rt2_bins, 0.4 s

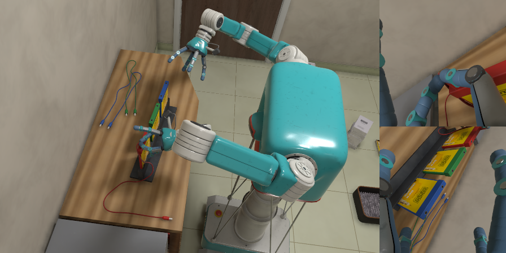R 435 -187 279, 30 70 -64, 92 -4 39, 126, tips 0 -73 123, 72 0 123, 0 72 123, -72 0 123. L 526 146 208, 95 21 -21, 22 -98 1, 0, tips 0 5 119, 83 0 118, 0 -6 120, -89 0 115. Base. Camera 286 829 1196, 7 -62 -78, -98 -19 6

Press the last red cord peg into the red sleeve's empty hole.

0 128 128 128 128 128 128 0 128 128 128 128 128 128 128 128 128 128 128 128 122 127 124 130 120 128 223 128 132 130 132 128 125 128 123 130 125 128 125 128 128 128
